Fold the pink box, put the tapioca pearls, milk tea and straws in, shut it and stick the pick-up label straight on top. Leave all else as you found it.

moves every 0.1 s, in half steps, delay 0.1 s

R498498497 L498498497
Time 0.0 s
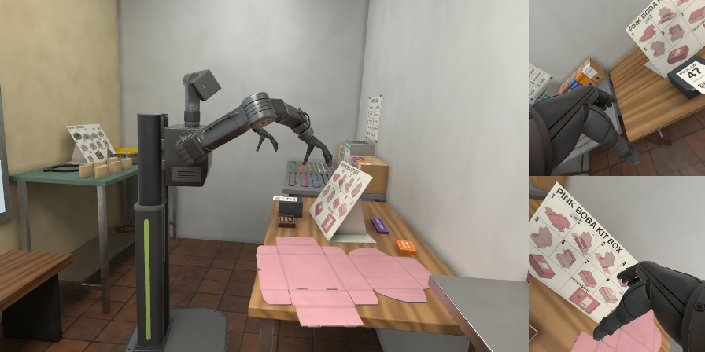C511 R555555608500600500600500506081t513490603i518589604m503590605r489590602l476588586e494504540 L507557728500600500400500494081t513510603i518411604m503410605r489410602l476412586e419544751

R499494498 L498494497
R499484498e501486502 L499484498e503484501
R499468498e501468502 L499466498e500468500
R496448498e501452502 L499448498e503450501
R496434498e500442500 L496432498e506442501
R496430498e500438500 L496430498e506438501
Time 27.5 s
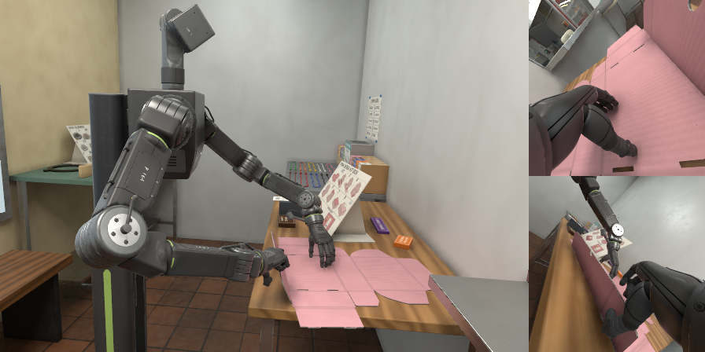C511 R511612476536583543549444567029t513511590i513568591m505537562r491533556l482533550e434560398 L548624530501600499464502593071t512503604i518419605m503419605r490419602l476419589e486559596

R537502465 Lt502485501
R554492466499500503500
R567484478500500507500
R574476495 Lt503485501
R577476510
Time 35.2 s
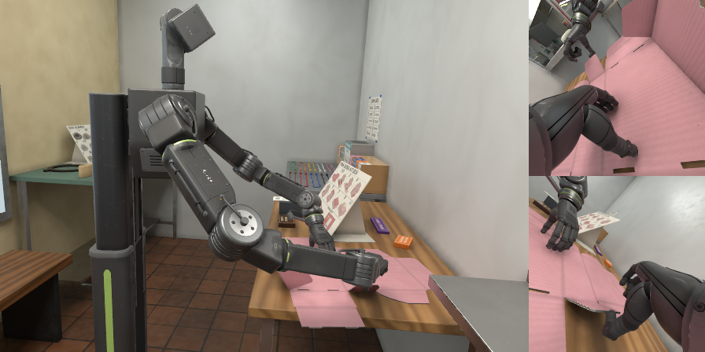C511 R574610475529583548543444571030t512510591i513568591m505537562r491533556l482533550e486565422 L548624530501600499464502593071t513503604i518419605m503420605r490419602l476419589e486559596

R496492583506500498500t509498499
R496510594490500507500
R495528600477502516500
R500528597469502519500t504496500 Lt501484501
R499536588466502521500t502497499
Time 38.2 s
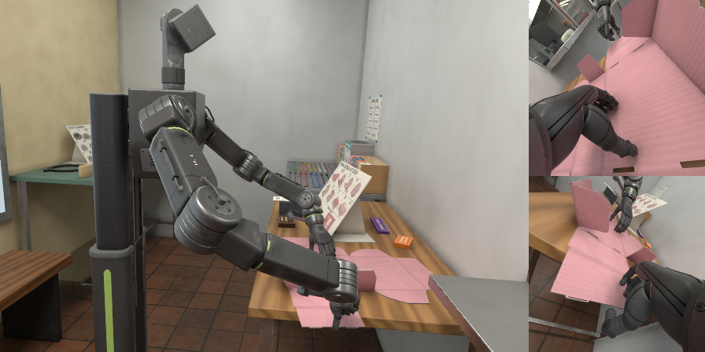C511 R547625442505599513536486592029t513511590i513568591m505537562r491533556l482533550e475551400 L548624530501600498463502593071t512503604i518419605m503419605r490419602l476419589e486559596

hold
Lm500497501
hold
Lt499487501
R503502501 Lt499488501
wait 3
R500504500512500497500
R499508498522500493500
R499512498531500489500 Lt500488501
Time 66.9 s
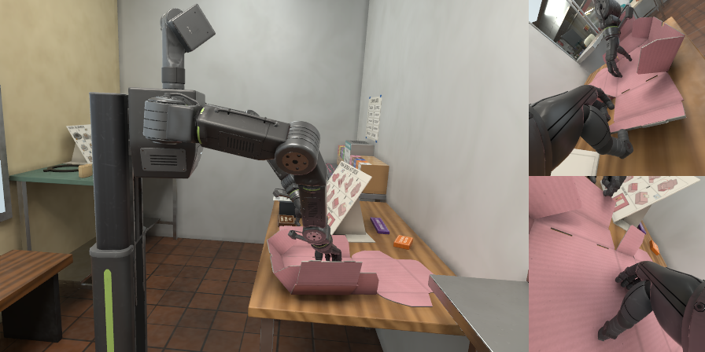C511 R550624510503600502559497581076t507491603i517580606m502580604r489581602l477581590e518523448 L541613573506599487456515589025t515486589i513432591m505463562r492466556l482467550e483521622

Rt506516503i500496501 L497560560486498493500
Rm501498501 L497558548488498493500t498503501
L495552532491498494500t499504501
Rt505517503i500495500 L497538517t499504501
Rt505520503i500494501m501497501
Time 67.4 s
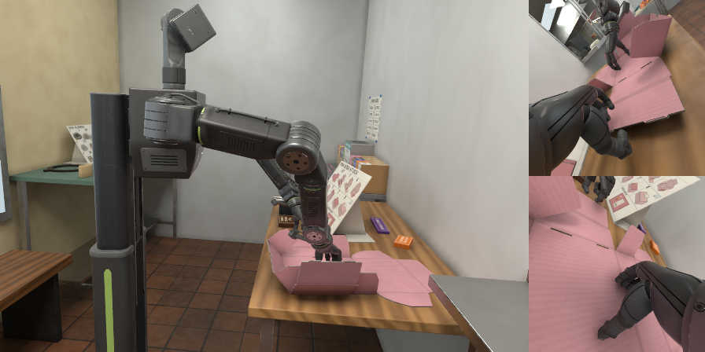C511 R550624510502600502559497581075t507492603i517580606m503580605r489581602l477581590e518523448 L541623582510597479457524587027t513487590i513432591m505463562r492466556l482467550e479533622

Rt505520502i500494500
Rt505518502
Ri500495500
Rt504513502i500497501m501498501
Rt504509501i500500501m501499500 L501500494
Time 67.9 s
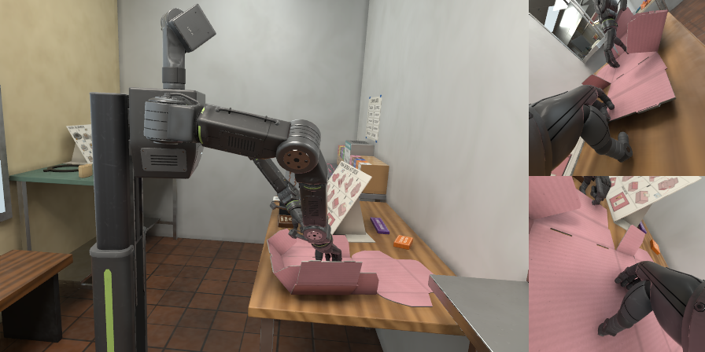C511 R550624510502600501559498580070t509496604i517577606m503580605r489581602l477581590e518522449 L540625583511597478457525587029t513489590i513432591m505463562r492466556l482467550e479534622

Rt504507501i500501500 L501502477
Rt504506501m501500500 L500502461
Rt504505501i501502499 L501502451
L500496454
Rt504504501m500501501 L501474463496498498500
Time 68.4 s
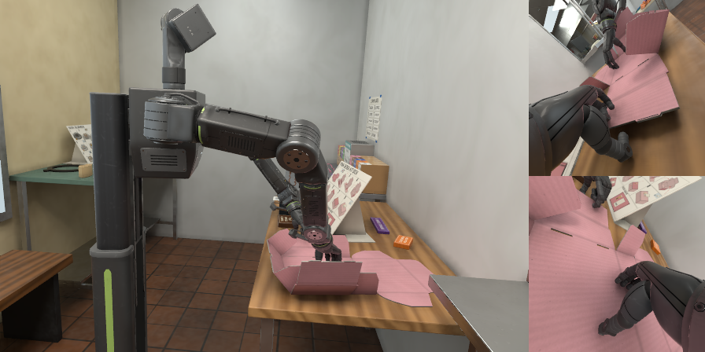C511 R550624510502600501559498581070t509496604i517578606m504579605r489581602l477581590e518522449 L540626577511597478457524587029t513489590i513432591m505463562r492466556l482467550e480534621

L501450470492498496500
Rt504503501 L503420472486498493500
L502398464479498490500
Ri500501500 L503384452475498488500
L502378436471496486500
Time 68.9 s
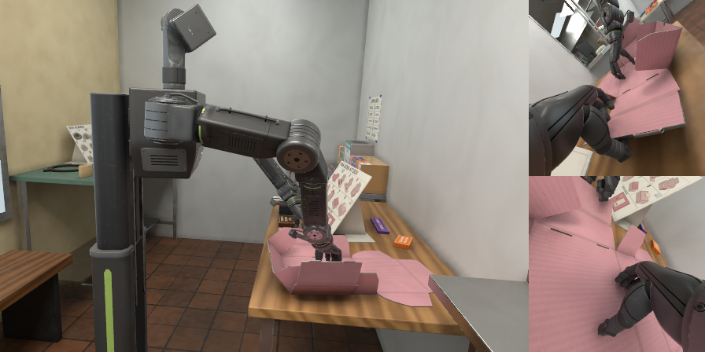C511 R550624511502600501559498581071t509495603i518579605m503578604r489581602l477581590e518522449 L541614571515595471457532584029t513489590i513432591m505463562r492466556l482467550e476529626

L504384420470496484500
L504392406466494482500
L503408394466494482500
L503426387465494480500
L504446381469494483500
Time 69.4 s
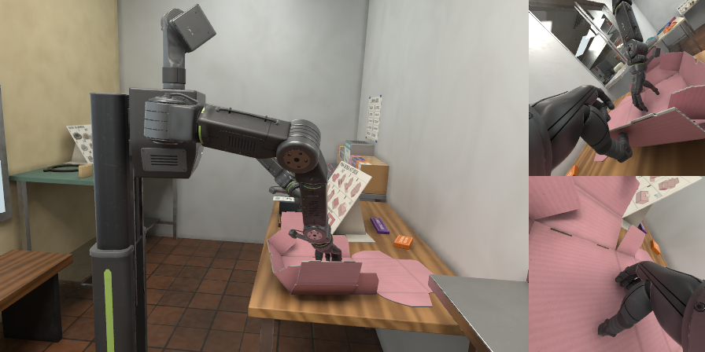C511 R550624511502600501559498581071t509495603i518580605m503578605r489581602l477581590e518522449 L542593554526585454459553574029t513489591i513432591m505463562r492466556l482467550e472530628

L506464377473494485500
L505484373480492489500
L507500375488492493500
L504506406
L502504450
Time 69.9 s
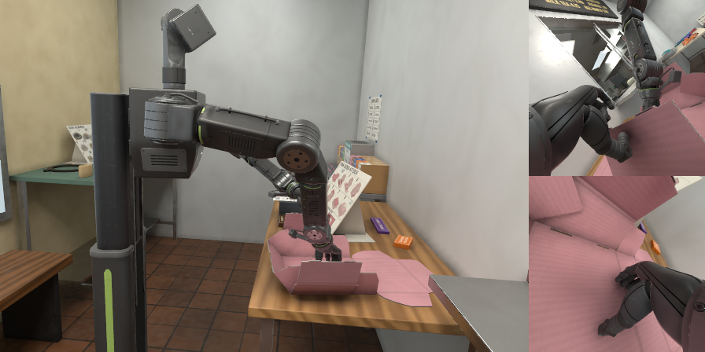C511 R550624511502600501559498581071t509495603i518580605m503578605r489581602l477581590e518522449 L543587531535575443461566564029t513489590i513432591m505463562r492466556l482467550e474545620

L500494510500500500500
L496484561503502501500t500499500
L495478595507504503500
L494478613512506507500
L495484617518506512500
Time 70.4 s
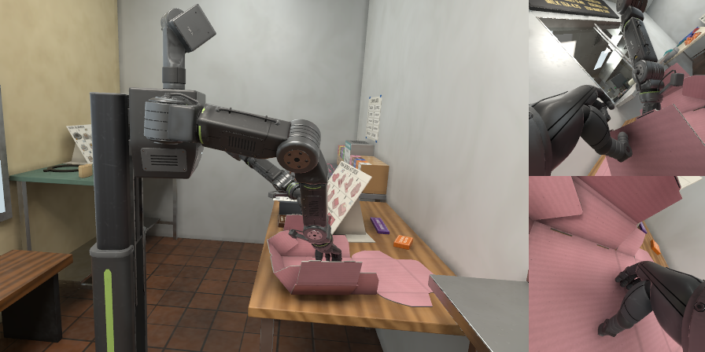C511 R550624511502600501559498581071t509495603i518580605m503578604r489581602l477581590e518522449 L543585536535575444461566565028t513488590i513432591m505463562r492466556l482467550e472537625

L496490614523506516500
L498494586521504513500t500501500
L499496552514502510500
hold
hold
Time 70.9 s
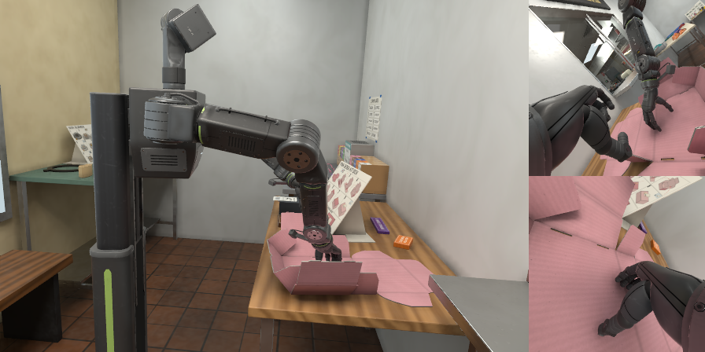C511 R550624511502600501559498581071t509495603i518580605m503578604r489581602l477581590e518522449 L542584554528583452459555572029t513489590i513432591m505463562r492466556l482467550e470524630

L501500502
hold
hold
Lt501501503i499498504
Lt503507510i499491511
Lt500514512i499484512
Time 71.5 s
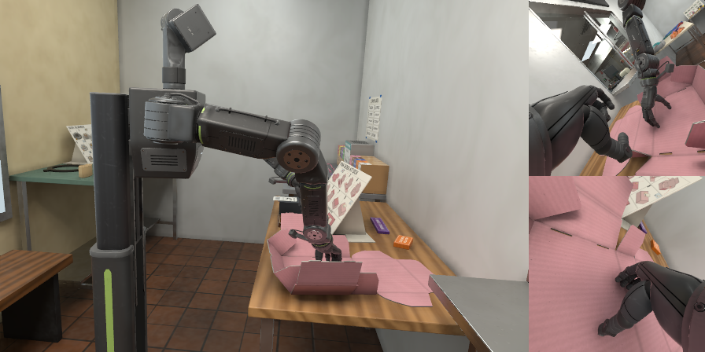C511 R550624511502600501559498581071t509495603i518580605m503578604r489581602l477581590e518522449 L542584554527584453458554573031t513490592i513430594m505463562r492466556l482467550e470523630

Lt499518509i501485508
Lt499514504i501489502
hold
Lt499503500
hold
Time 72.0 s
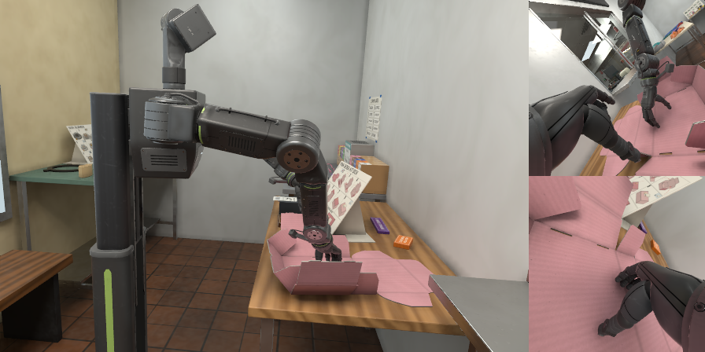C511 R550624511502600501559498581071t509495603i518580605m503578604r489581602l477581590e518522449 L542584554527584453458554573061t513510603i513411604m505463562r492466556l482467550e471523630

R495516496m500502501 L505502497502502499500t499494501i500503501
R495504489t504501501i500503500m500504501r500502500l499503499 L524512493511510498500t500488501i500508501
R495490482t504497501i500506500m500508501r500506500l499505497 L549524486519520496500t500487501i500511501
R484482491t504493500i500506500m500510501r500508500l499507496 L567534481528526495500i500511500
R475480510t503492499i500506499m500509500l500505497 L575538478533530495500i500513500
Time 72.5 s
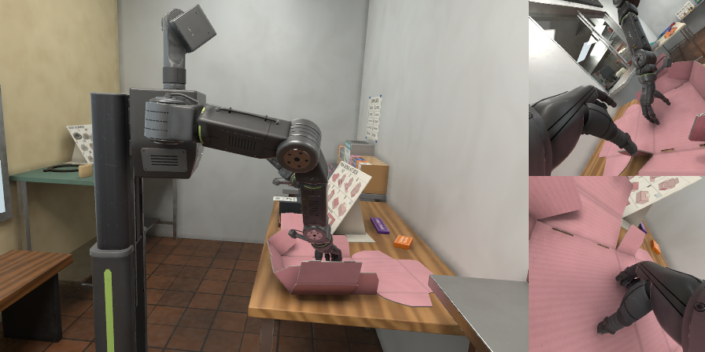C511 R550624509501600502559498581080t512493604i518586605m504586606r489587602l476585587e518521447 L547587553524587457465549580041t513497606i513422605m505463562r492466556l482467550e478522626

R457484539t501496499e504492519 L576538480534530494500t500496498i500513500
R446494559m500501500r500501500e502508528 L576538480533530492500t500491499i500508500
R454508553e500524524 L577538482535530491500t500489500i500505500
R471520532e496534512 L579540480535530491500t500496500i500505500
R487526513e494538502 L580542479536530492500t501484498i502520496m500500498r500500498l500500498
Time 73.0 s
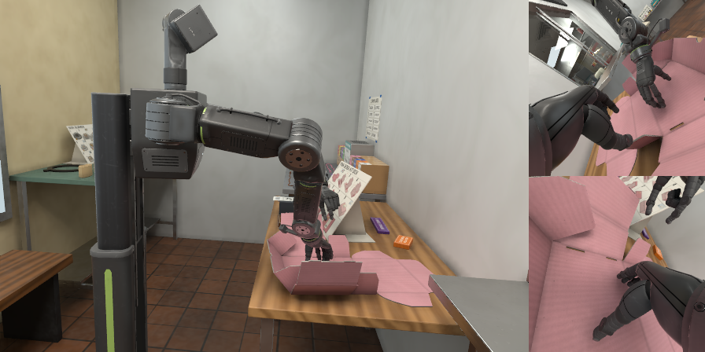C511 R543623517502600502559497581081t513489603i518589604m504590606r489590602l476588586e518522450 L562595550521594472485532594025t513487604i513436605m505463562r492466556l482467550e496520610

R494528502e493536497 L575538478534530494500t500499500i500501500m500500501r500499500l501500500
R497520499e494528499 L554528483525522495500t500490499i500507499m501500500r500500499l501500500
Rt500501500e497520502 Lt500504501i499491502m500500501r500500501l500500501
hold
Rt500502501
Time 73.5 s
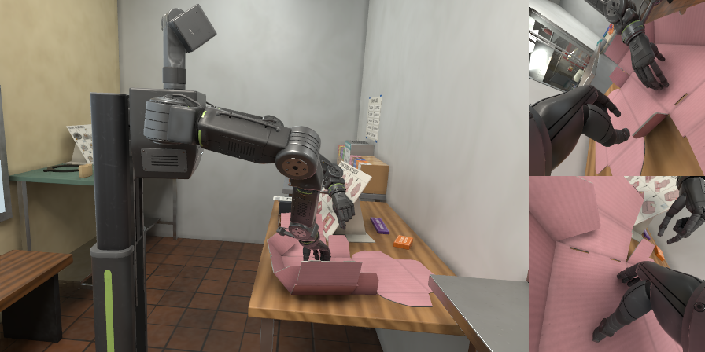C511 R542625518503600503559496581081t512488602i518589604m503590605r489590602l476588586e518526450 L572600548521596483499517598018t513482604i513440605m505463562r492466555l482467550e505523595

Lt500503500
Rm500501501
Rt501504501
hold
Rt501505502
L498500501
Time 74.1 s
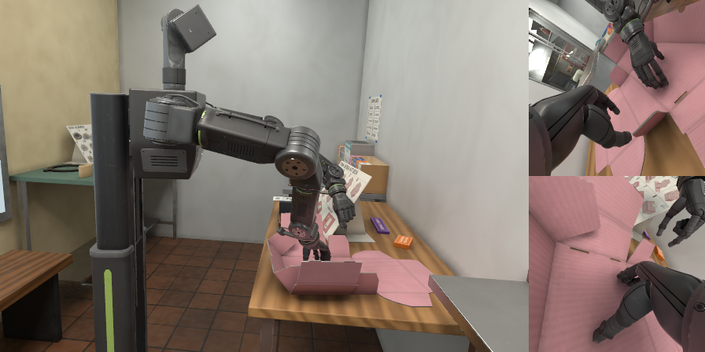C511 R542625518503600503559496581081t512487602i518589604m503589605r489590602l476588586e518526449 L572600548521596484499517599022t513485604i513437606m505463562r492466556l482467550e505523595

Rt501506502
hold
Rt501506502m500501502
hold
Rt501507502
hold
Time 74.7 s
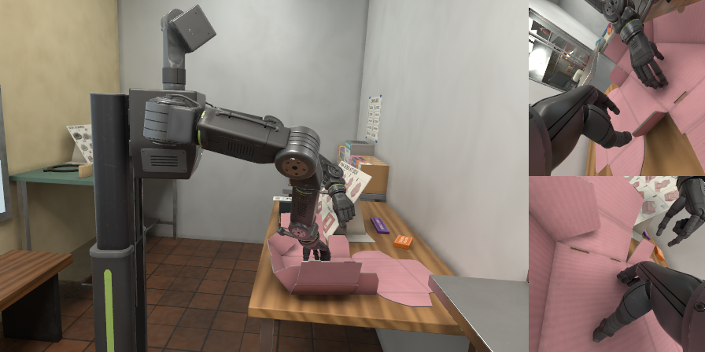C511 R542625518503600503559496581081t512489603i518589604m503590605r489590602l476588586e518526449 L572600548521596484499517599022t513485604i513437606m505463562r492466556l482467550e505523595

Rm500501501 L500512500t500498500i500502500
L500534500t501487498i501512498m500500499r500500499l500500499
L500550500t500497500i500502500m500500501r499500500l501500500
Rt501507502 L500558500t500490498i501510498m500500499r500500499
L502558499t499503501i499496501m500500501r500500501l500500501
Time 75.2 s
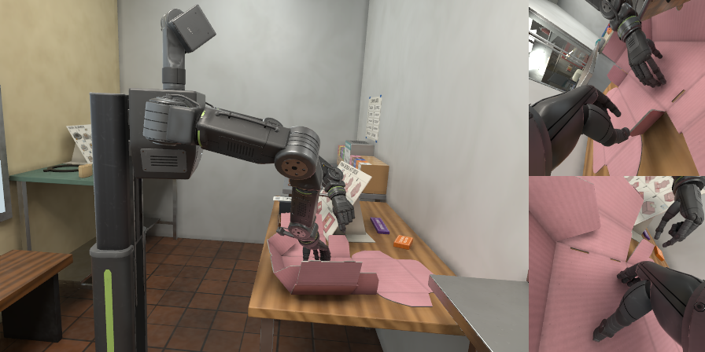C511 R542625518503600503559496581081t512488603i518589604m503590605r489590602l476588586e518526449 L572605548521596484499517599012t513478604i513443605m505464562r491466555l482467550e505528593

L500556500
Rt502508502 L500546500t500505501
hold
Rt502509502 Lt500501500
L500506500
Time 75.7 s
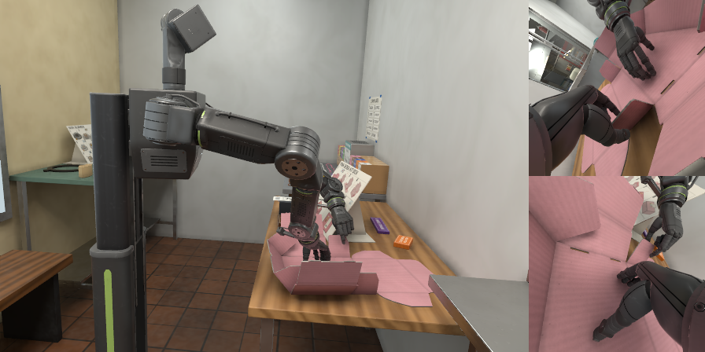C511 R542625518503600503559496581081t513488603i518589604m504590605r489590602l476588586e518526449 L572614548521596484499517599016t513481604i513441606m505464563r492466556l482467550e505535588

hold
Rt501508502 L500502500
Rt501506501
Rt501505501 Lt500495500i500506500
hold
Lt500495500i500507500
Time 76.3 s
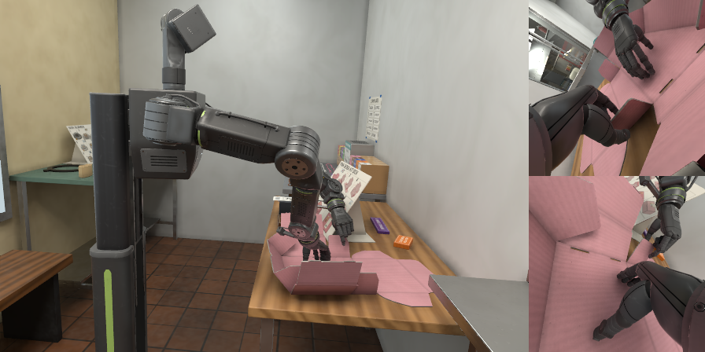C511 R542625518502600503559496581081t513489603i518589604m504590605r489590602l476588586e518525449 L572614548521596484499517599013t513479605i513443606m505464563r492466556l482467550e505535588

Lt500496500i501507500
Rm499500500 Lt500496500i501507500
Rt501505501 Lt500496500i501507500
Lt500495500i501507499
Lt500495500i501506499
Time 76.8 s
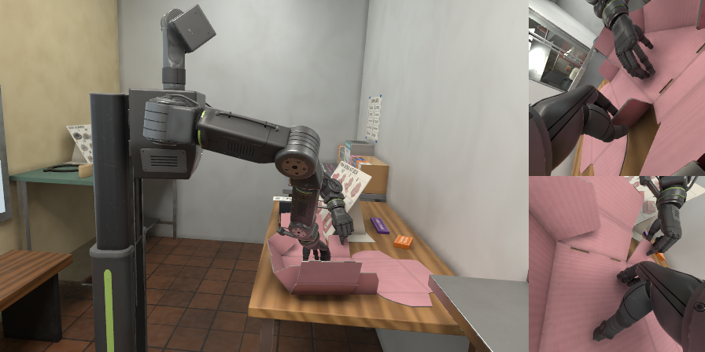C511 R542625518502600502559497581081t512489603i518589604m503590605r489590602l476588586e518525450 L572614548521596484499517599002t513473605i514453606m505464563r492466556l482467550e505535588

Lt500495500i500504499
Lt500499499i500502499
Rm500499502 Lt501488496i502512495m500500498r500500498l500500499
Lt502478490i504522489m500500497l501500498
Lt504472486i506527484r500500497
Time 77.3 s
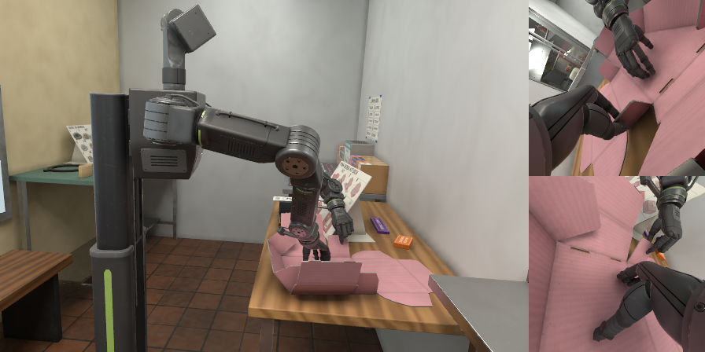C511 R542625518502600502559497581081t513489602i518589604m503590605r489590602l476588586e518525450 L572614548521596484499517599000t513469604i515458605m505463561r492466555l482467550e505535588

Lt503473486m500500497l501500498
Lt503473486i505527484m500500497r500500498l501500498
Li506527484r500500498
Lm500500497r500500498l500500498
hold
Lm500500497r500500498l500500498
hold
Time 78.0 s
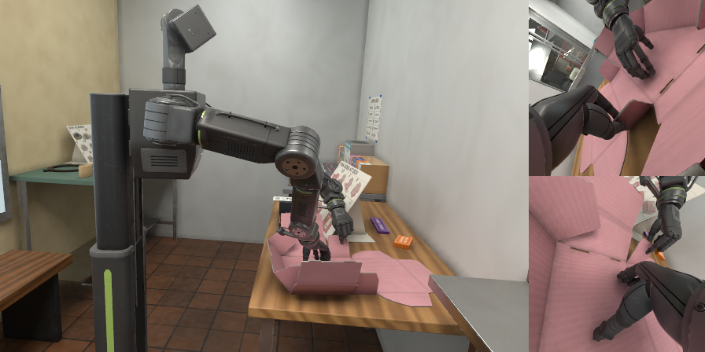C511 R542625518502600503559496581081t513489602i518589604m503590605r489590602l476588586e518525450 L572614548521596484499517599000t513468604i514458605m505463555r492467550l482467545e505535588

Lm500500498r500500498l500499498
Rm500498502
hold
Rt501505501 Lm500499499r500499499l500499499
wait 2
Rm500498501
Li506527483r500499499
hold
Rm499498501
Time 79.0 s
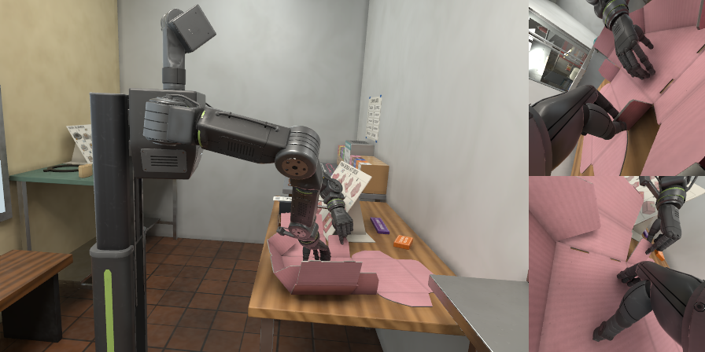C511 R542625518502600503559496581081t513488602i518589604m503590605r489590602l476588586e518526449 L572614548521596484499517599000t513468604i514458605m505462553r492465547l482465543e505535588

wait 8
Rm500497501
hold
hold
hold
hold
Rm500497502
hold
hold
hold
hold
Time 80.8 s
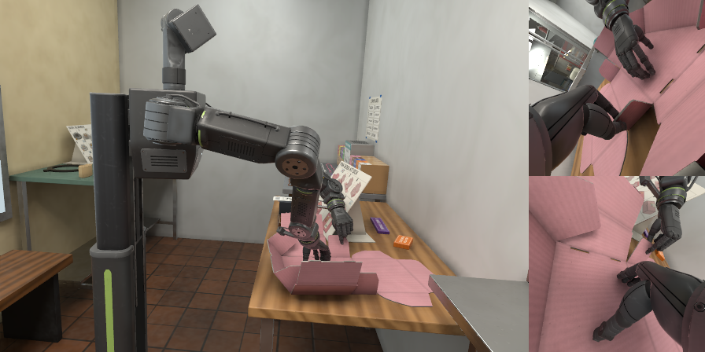C511 R542625518503600503559496581081t513488602i518589604m503590605r489590602l476588586e518525450 L572614548521596484499517599000t513468604i514458605m505462553r492465547l482465543e505535588

hold
hold
hold
hold
hold
hold
hold
hold
Rm499496502
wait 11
Rm500496502
hold
hold
hold
Rt500505501
hold
hold
hold
hold
hold
hold
hold
hold
hold
hold
L496496501
L489490498502500499500
L481484496503500498500
L474478494504500495500e495454539
L464476493505498494500
